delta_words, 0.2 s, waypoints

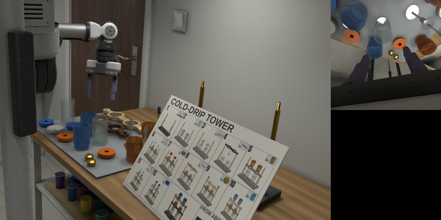R -196 358 1238, -2 97 -22, 99 -1 -13, 71. Base. Camera 548, 2 30 95, 100 -8 0

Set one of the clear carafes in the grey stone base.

R left 1 down 35 away 2 tipnear 2 ccw 5 tipleft 1 B500500500
